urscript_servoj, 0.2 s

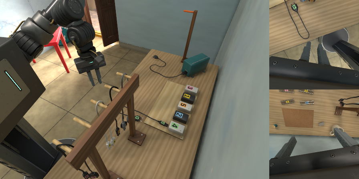R joints 152 22 -144 86 -76 56 134, 514 -321 396, 0 0 -100, 0 100 0, 110. L joints 134 39 -110 139 -64 22 -37, 386 211 230, 9 -11 -99, -76 -66 0, 20. Torso joints 645. Camera 667 -227 688, -17 67 -72, 98 21 -3
servoj([2.6483, 0.3770, -2.5130, 1.5041, -1.3220, 0.9786, 2.3324]) # right
rq_move(0) # right
servoj([2.3356, 0.6775, -1.9174, 2.4273, -1.1171, 0.3845, -0.6474]) # left
rq_move(208) # left
set_torso([0.645])

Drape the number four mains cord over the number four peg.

servoj([2.6469, 0.3779, -2.5113, 1.5057, -1.3211, 0.9767, 2.3350]) # right
servoj([2.1835, 0.6032, -1.9996, 2.4304, -1.1147, 0.2108, -0.3767]) # left
set_torso([0.646])
